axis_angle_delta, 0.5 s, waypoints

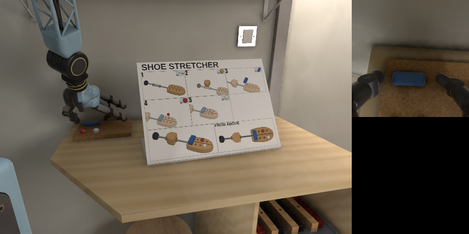R 888 125 50, 58 8 -81, 19 -98 4, 85, tips 0 -55 176, 30 125 157, 0 53 178, -30 125 157. Base. Camera 68 -206 318, 95 1 -31, 0 -100 -1

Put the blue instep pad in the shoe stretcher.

position: 0.1 0.1 -1.4; rotation: 0.13 0.08 -0.99 0.3; gripper: 8.6; thumb: 0.0 0.0 0.0; index: 0.0 0.0 0.0; middle: 0.0 0.0 0.0; ring: 0.0 0.0 0.0
base: 0.0 0.0 0.0
